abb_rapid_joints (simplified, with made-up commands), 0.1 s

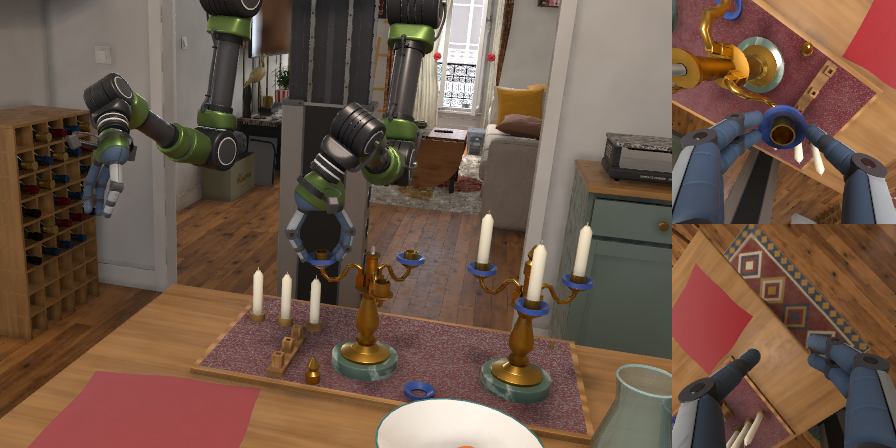R joints 21 4 117 40 -86 114, 539 -320 255, 34 -7 -94, -64 -75 -17, 51, tips 0 -35 145, 12 33 146, -12 33 146. L joints -6 16 100 31 -97 129, 545 117 216, -5 6 -100, 39 -92 -8, 46, tips 0 31 145, 12 -31 146, -12 -32 146. Torso joints 680. Base. Camera 1687 325 632, -94 -15 -30, -18 98 6
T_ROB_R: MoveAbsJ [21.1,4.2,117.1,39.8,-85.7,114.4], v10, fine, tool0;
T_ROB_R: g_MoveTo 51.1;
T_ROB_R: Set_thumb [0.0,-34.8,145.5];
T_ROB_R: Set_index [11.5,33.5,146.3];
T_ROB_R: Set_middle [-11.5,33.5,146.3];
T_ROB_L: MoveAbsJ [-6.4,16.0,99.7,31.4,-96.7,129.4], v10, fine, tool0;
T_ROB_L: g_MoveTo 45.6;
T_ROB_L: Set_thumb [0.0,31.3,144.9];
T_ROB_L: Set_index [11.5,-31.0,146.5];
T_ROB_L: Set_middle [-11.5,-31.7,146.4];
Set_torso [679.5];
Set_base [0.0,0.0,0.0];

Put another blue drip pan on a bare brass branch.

T_ROB_R: g_MoveTo 51.0;
T_ROB_R: Set_thumb [0.0,-34.6,145.0];
T_ROB_R: Set_index [11.5,32.9,146.4];
T_ROB_R: Set_middle [-11.5,32.9,146.4];
T_ROB_L: g_MoveTo 32.1;
T_ROB_L: Set_thumb [0.0,30.9,145.0];
T_ROB_L: Set_middle [-11.5,-31.2,146.4];
